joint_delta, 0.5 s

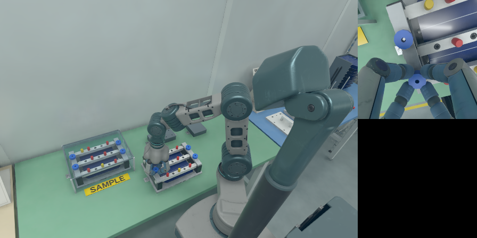R joints 36 -87 7 122 0 51 -156, 391 146 103, 0 0 -100, -89 -45 0, 21, tips 0 -20 157, 20 0 157, 0 20 157, -20 0 157. Torso joints 548. Base. Camera -150 453 921, 62 -45 -64, -52 -85 10

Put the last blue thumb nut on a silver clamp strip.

R498502502499500499455485t500504498i490500496m500490496r509500496
